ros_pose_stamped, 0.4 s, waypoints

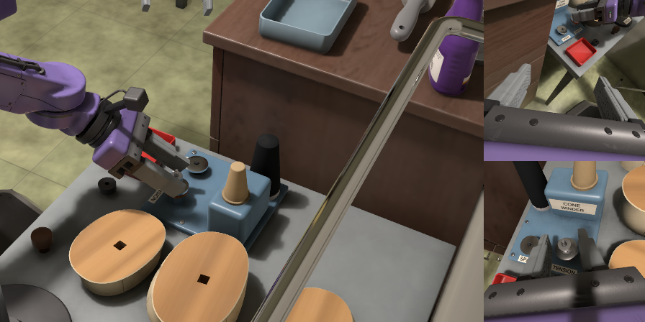R 559 87 65, 65 44 -62, 56 -83 0, 40. L 351 322 158, 58 -59 -56, -64 -76 14, 94. Camera 1088 -497 838, -42 59 -68, 78 62 6
right_pose: {position: {x: 0.5590, y: 0.0869, z: 0.0653}, orientation: {x: -0.860, y: -0.264, z: -0.417, w: 0.128}}
right_gripper: {position: 0.0400}
left_pose: {position: {x: 0.3508, y: 0.3215, z: 0.1583}, orientation: {x: 0.841, y: -0.272, z: 0.413, w: 0.219}}
left_gripper: {position: 0.0940}

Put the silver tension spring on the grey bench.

right_pose: {position: {x: 0.5590, y: 0.0873, z: 0.0662}, orientation: {x: -0.859, y: -0.263, z: -0.419, w: 0.130}}
right_gripper: {position: 0.0000}
left_pose: {position: {x: 0.3507, y: 0.3214, z: 0.1584}, orientation: {x: 0.841, y: -0.272, z: 0.413, w: 0.219}}
